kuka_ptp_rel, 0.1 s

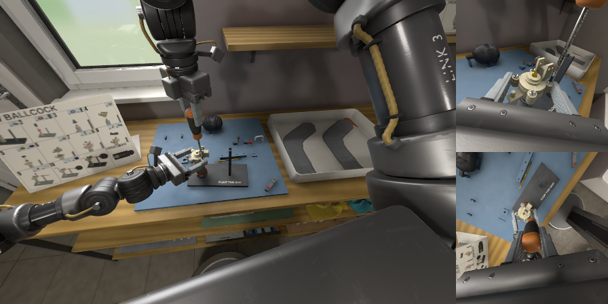R joints 129 3 -98 92 -83 38 55, 464 -25 1150, 0 -1 -100, -84 -54 1, 28. L joints 60 39 -90 125 2 -26 -117, 488 -9 966, 46 -86 -22, -88 -47 0, 72. Torso joints 705. Base. Head -16 50. Camera 124 -22 1397, 62 -18 -76, -28 -96 0

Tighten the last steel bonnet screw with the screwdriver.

R: PTP_REL {A1 -0.07, A2 0.10, A3 0.29, A4 0.14, A5 -0.27, A6 -0.28, A7 11.08}
R: GRIP(0.4)
L: PTP_REL {A1 0.02, A2 -0.05, A3 -0.01, A4 -0.01, A5 -0.02, A6 -0.06, A7 0.01}
L: GRIP(61.9)
